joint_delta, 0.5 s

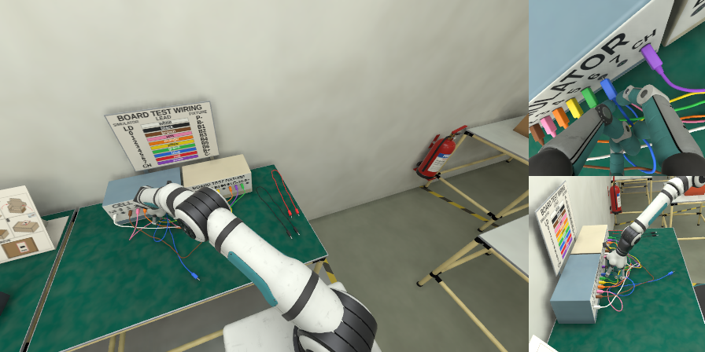R joints -35 68 55 -30 35 -124, 765 404 933, 50 0 -86, -86 -1 -50, 39, tips 0 28 100, 10 -2 143, 16 22 109, -16 22 108, -9 -3 143. Torso joints 780. Base. Camera 22 163 1731, 69 -24 -68, -32 -95 0

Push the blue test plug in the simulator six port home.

R504516467515513479501t500501500i490501494m500500500r500500500l508502495 B500500500
